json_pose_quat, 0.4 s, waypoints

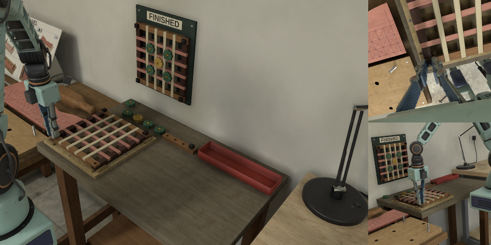R 341 271 51, 5 -2 -100, -1 -100 2, 14. Base. Camera -151 -636 725, 67 50 -55, 62 -78 5
{"arm": {"position": [0.341, 0.271, 0.051], "rotation": [0.011, 1.000, -0.006, 0.023], "gripper": 0.014}, "base": [0.000, 0.000, 0.000]}

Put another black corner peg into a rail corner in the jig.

{"arm": {"rotation": [0.009, 1.000, -0.007, 0.017], "gripper": 0.029}}
